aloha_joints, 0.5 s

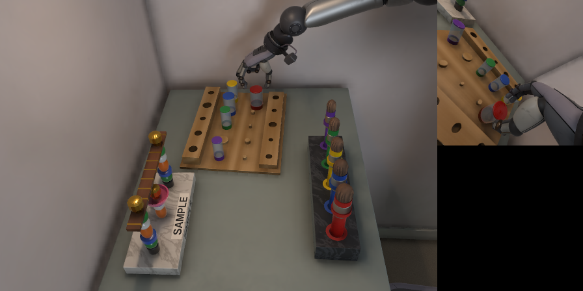R joints 112 61 47 74 -79 -35 9, 599 -381 86, 0 0 -100, 100 0 0, 46, tips 12 10 104, 20 69 105, 6 69 105, -8 33 55. Torso joints 732. Base. Camera 475 486 687, 21 -70 -68, -98 -19 -10
[1.963, 1.065, 0.827, 1.285, -1.373, -0.611, 0.162, 0.57, 0.012, 0.010, 0.104, 0.020, 0.069, 0.105, 0.006, 0.069, 0.105, -0.008, 0.033, 0.055, 0.732, 0.000, 0.000, 0.000]

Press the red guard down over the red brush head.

[1.926, 1.057, 0.812, 1.280, -1.375, -0.559, 0.170, 0.37, 0.012, 0.018, 0.104, 0.020, 0.060, 0.105, 0.005, 0.060, 0.105, -0.008, 0.033, 0.055, 0.732, 0.000, 0.000, 0.000]
